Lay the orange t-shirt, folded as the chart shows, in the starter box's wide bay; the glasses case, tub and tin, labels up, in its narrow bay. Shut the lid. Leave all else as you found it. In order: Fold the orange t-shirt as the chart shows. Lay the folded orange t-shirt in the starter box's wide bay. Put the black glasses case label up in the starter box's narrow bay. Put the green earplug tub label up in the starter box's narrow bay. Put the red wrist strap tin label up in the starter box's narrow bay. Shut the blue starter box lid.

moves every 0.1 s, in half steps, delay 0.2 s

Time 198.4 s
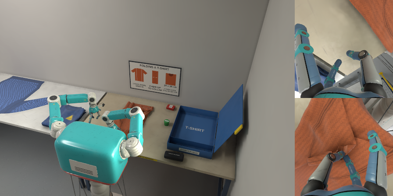C535 R432855614529595490410530530000t500494625i575500622m500506624r425500621e478777592 L383833653500600500595500469022t500518623i596500609m500483623r404500608e315774629

hold
R499498498
hold
hold
hold
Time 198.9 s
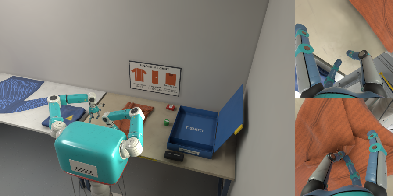C535 R431856614528596491409530530000t500494625i575500622m500506624r425500621e478778592 L383833653500600500595500469022t500518623i596500609m500483623r404500608e315774629

R497498499t500531475i501500500m500462463r499500500
Rt500518486i508500496m500476479r493500497
R497498499t500498496i516500490m500499495r485500492
R498498501t500488499i515500490m500512499r483500490
Rt500486500i511500492m500513500r486500491
Rt500488501i507500495m500514502r491500493
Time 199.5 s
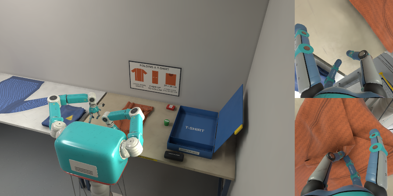C535 R431856615528596491409530530001t500492622i585500617m500507622r415500617e478778592 L383833653500600500595500469022t500518623i596500609m500483623r404500608e315774629

Rt500496500m500506501
Ri504500497
Rt500502500m500499500r499500499
Rt500501500i501500499
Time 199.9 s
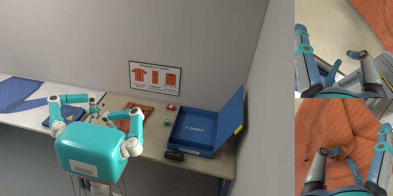C535 R431856615528596491409530530026t500480623i594500610m500519623r405500609e478778592 L383833653500600500595500469022t500518623i596500609m500483623r404500608e315774629

R496498499501500502500
R490498503502500506500
R486498509504500511500
R485498511505500515500
R483494512505500517500
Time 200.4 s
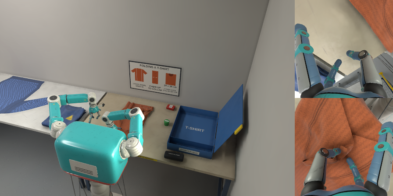C535 R430857615526596491409528530024t500481623i596500609m500519623r404500609e478779592 L383833653500600500595500469022t500518623i596500609m500483623r404500608e315774629

R481486514509500520500e519494500
R483464514509500520500e525480498
R490444509505500517500e527474498
R502444508504500511500e528470495
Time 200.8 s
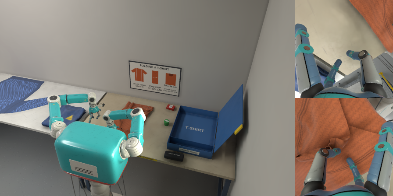C535 R425855619511599496406512531024t500481623i596500608m500519623r404500609e483777592 L383834653500600500595500469022t500518623i596500609m500483623r404500608e315775629

R516454505502500506500
R533454504501500504500
R547460502501500504500
R553464502501500504500
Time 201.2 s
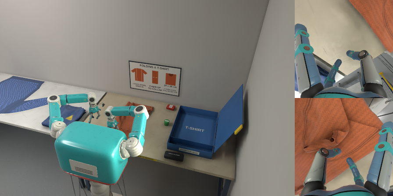C535 R427844621504600499405504532024t500481623i596500608m500519623r404500609e490771591 L383833653500600500595500469022t500518623i596500609m500483623r404500608e315775629

R556468499
R558474498501500502500
R557480501501500504500
R554484499
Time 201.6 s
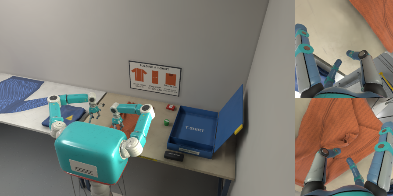C535 R439836621501600500405501532024t500481623i596500608m500519623r404500609e502768587 L383833653500600500595500469022t500518623i596500609m500483623r404500608e315775629

R552488498502500499500
R550490499503500497500e534484481
R552490500503500497500
R552490498504500499500
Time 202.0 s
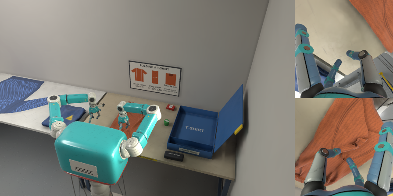C535 R451834622500600501405500532024t500481623i596500608m500519623r404500609e512766582 L383833653500600500595500469022t500518623i596500609m500483623r404500608e315774629

R554492497
R556492497502500499500
R556492497504500499500
R556492497
